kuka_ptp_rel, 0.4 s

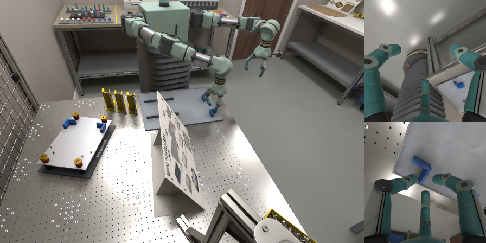R joints 92 -13 -108 44 -104 94 36, 578 102 65, 0 0 -100, -99 17 0, 31, tips 0 -24 147, 20 12 146, -20 12 147. L joints 88 63 -74 93 -138 131 -31, 487 426 178, 0 0 -100, 97 -23 0, 94, tips 0 55 146, 47 -27 147, -47 -27 147. Torso joints 326. Base. Camera 1299 -460 767, -65 33 -69, 40 91 6

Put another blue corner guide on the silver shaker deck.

R: PTP_REL {A1 0.16, A2 0.67, A3 0.07, A4 1.21, A5 -0.09, A6 -0.19, A7 0.60}
L: GRIP(93.3)
